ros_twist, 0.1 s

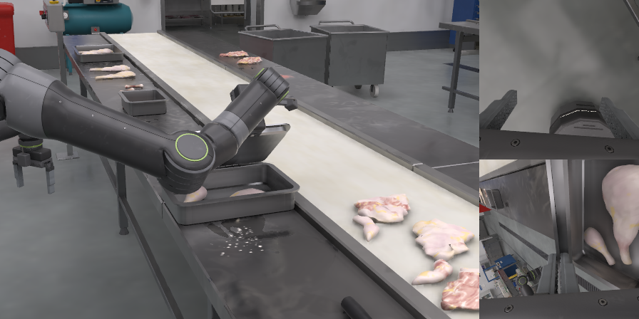R 597 -445 1061, 45 64 -62, -44 -45 -78, 4. L 641 235 782, 0 0 -100, 0 -100 0, 110. Camera -651 -1046 1455, 86 40 -32, 42 -91 1

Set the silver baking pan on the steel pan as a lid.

right_twist: {linear: {x: -0.039, y: -0.042, z: -0.076}, angular: {x: 0.31, y: -0.31, z: 0.02}}
right_gripper: {position: 0.000}
left_twist: {linear: {x: -0.003, y: -0.002, z: 0.002}, angular: {x: 0.00, y: 0.00, z: 0.00}}
left_gripper: {position: 0.110}
